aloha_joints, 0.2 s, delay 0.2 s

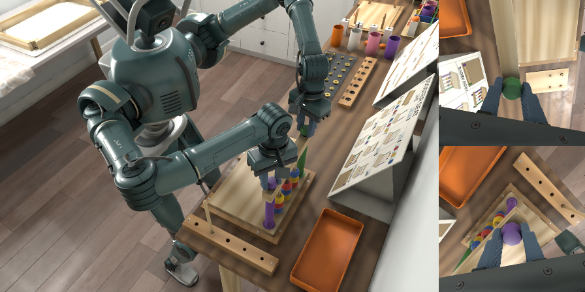R joints 102 31 -91 94 -80 94 -83, 475 -118 233, 0 0 -100, -57 -82 0, 29. L joints 126 22 -125 92 -55 72 124, 475 101 233, 0 0 -100, -94 35 0, 29. Torso joints 402. Base. Camera 707 -629 943, -42 56 -72, 84 54 -7
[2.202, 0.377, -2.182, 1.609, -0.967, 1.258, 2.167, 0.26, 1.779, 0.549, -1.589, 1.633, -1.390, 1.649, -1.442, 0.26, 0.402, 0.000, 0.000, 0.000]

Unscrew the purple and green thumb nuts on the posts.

[2.229, 0.354, -2.223, 1.603, -0.928, 1.239, 2.463, 0.40, 1.765, 0.546, -1.574, 1.624, -1.391, 1.661, -1.767, 0.40, 0.402, 0.000, 0.000, 0.000]
